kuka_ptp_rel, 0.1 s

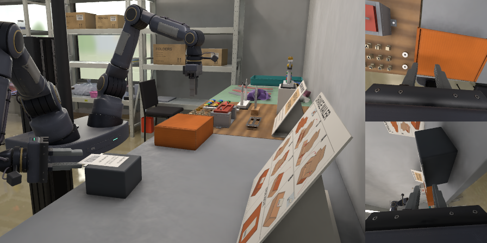R joints 45 38 -24 103 -108 -95 116, 398 -385 896, 67 74 -11, -14 -3 -99, 26. L joints -24 21 -23 89 -12 72 15, 471 229 1002, 0 0 -100, 16 -99 0, 36. Torso joints 456. Base. Camera 994 -978 1195, -42 88 -24, 90 43 1

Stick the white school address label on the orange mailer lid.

R: PTP_REL {A1 -0.50, A2 0.24, A3 0.30, A4 -0.48, A5 0.56, A6 0.47, A7 0.52}
